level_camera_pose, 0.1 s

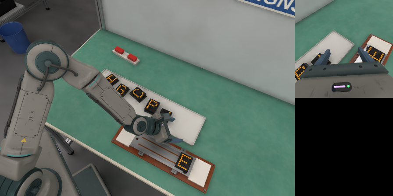R 150 797 358, 76 62 19, 25 -1 -97, 91. Base. Camera 900, 3 84 55, 100 -4 0
R538699339576562519525499403091 B500500500

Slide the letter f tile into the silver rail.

R535700346579561505507499400091
